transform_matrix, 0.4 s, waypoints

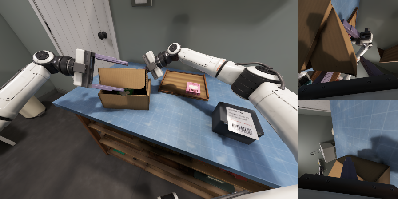R 651 -29 74, 21 81 -55, -45 -42 -79, 0. L 530 7 156, -17 -96 -24, 49 -29 82, 94. Base. Head -13 41. Camera 152 -18 353, 73 -16 -66, -22 -98 0
right matrix: 0.867 -0.454 0.205 0.651 -0.409 -0.415 0.812 -0.029 -0.284 -0.789 -0.546 0.074; gripper: 0.000
left matrix: 0.853 0.493 -0.169 0.530 -0.019 -0.294 -0.956 0.007 -0.521 0.819 -0.241 0.156; gripper: 0.094
base: 0.000 0.000 0.000
head: -0.219 0.721

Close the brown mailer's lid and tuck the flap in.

right matrix: 0.867 -0.454 0.206 0.651 -0.410 -0.414 0.813 -0.029 -0.284 -0.789 -0.545 0.074
left matrix: 0.858 0.488 -0.161 0.530 -0.014 -0.290 -0.957 0.007 -0.514 0.823 -0.242 0.156; gripper: 0.051
